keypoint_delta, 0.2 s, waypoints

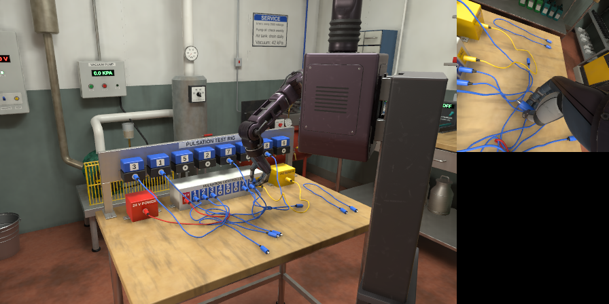R 101 448 1139, -37 92 15, 93 37 -2, 9, tips 14 27 105, 18 48 106, 4 49 105, -10 44 102, -23 44 92. Base. Camera 1414, 0 28 96, 100 0 0

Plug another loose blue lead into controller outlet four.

R469490519502502470484496481t501519493i498488496m500495498r500497499l500500500 B500500500
